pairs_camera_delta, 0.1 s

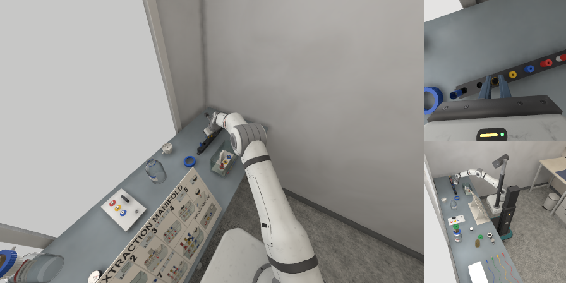R -29 -38 990, -29 41 87, 71 -51 48, 15. Base. Head 33 46. Camera 755, 0 -69 -72

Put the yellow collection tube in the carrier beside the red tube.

position x=+0 y=-5 z=-5 grip=-2 | base forward=+0 left=+0 turn_left=+0.0
